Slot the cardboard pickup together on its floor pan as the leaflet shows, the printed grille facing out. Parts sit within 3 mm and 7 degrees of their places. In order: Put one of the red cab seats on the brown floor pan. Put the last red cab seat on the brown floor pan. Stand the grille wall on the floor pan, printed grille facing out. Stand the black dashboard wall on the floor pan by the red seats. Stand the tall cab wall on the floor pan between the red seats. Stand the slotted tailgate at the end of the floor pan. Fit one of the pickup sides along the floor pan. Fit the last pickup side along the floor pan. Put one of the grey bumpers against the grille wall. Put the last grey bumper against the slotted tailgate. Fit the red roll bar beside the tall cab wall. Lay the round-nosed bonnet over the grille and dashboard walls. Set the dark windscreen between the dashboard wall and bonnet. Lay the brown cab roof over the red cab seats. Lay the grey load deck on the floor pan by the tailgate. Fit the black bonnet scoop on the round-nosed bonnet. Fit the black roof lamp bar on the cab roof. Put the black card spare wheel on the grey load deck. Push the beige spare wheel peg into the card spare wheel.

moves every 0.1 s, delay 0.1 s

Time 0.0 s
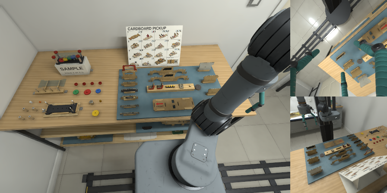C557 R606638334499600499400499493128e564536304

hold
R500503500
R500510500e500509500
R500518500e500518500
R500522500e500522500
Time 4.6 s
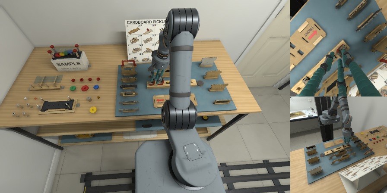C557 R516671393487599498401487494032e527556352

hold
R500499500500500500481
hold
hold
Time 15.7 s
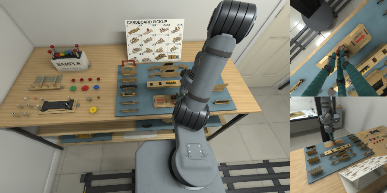C557 R553671358486599498401486493016e553545336

R499504500
R500504501
R500503500
R500504500
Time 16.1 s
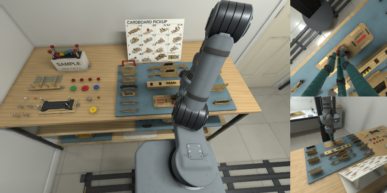C557 R552673358488599497401488494016e552546338

R500505500
R500504500
hold
hold
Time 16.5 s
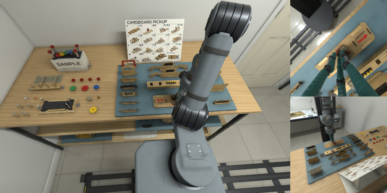C557 R552675358488599498401488494016e553546339

hold
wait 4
R500500500500500500510
R500500500500500500508
hold
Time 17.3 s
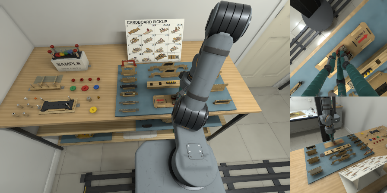C557 R552675358488599498401488494018e553546339

hold
hold
hold
R500495500
R501489500
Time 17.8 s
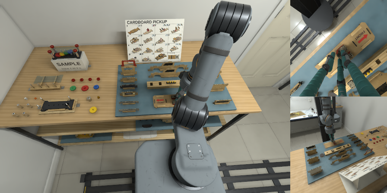C557 R552674357488599497401488494025e553546338

R502485500
R499484501500499500503
R487486503500492499500
R472489506501484499500
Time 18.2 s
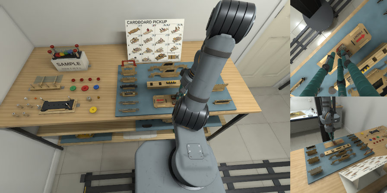C557 R552668358488599498401488492027e549542333

R460492508501478499500
R454494509501475499500
R453497510502474499500
R453498510502474499500
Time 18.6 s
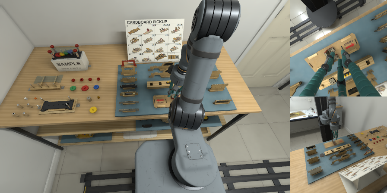C557 R535664361492600496409491459028e535542332

R452499509502473499500
R452500509502473499500
R452500509502474499500
R453500510502474500500
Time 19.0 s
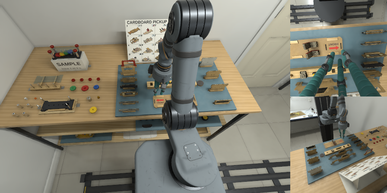C557 R514664366496600496433494426028e521544334

R453501510502474500500
R453502510502474499500
R452503509502474499500
R453504509502474500500
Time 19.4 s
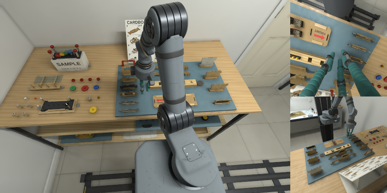C557 R493665370499600497468497405028e507548336

R457506509502476500500
R463507508501479500500
R474509505501485500500
R486511503501492500500
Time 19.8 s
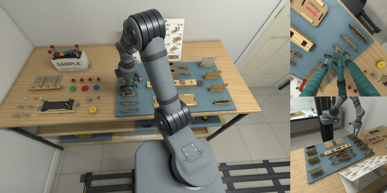C557 R475668374501600498502498400028e497553339

R495507501
R499502501
R500500500501500501500
hold
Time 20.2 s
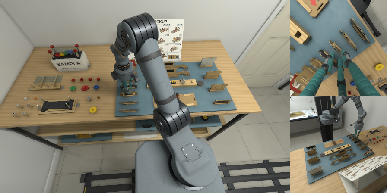C557 R473670374501600499507499400028e495555340

hold
hold
hold
R501506501
R501513501
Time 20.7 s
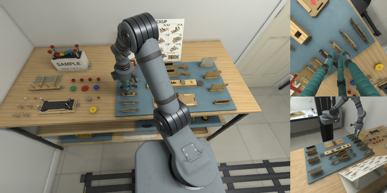C557 R473671374500600500507500400028e495555340

R501515500
R501513498
R501507498
hold
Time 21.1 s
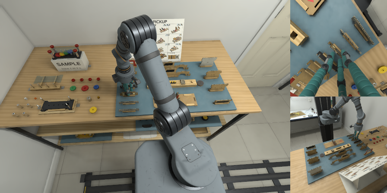C557 R474676374501600499507499400028e494557342

hold
R500500500500500500480
hold
hold
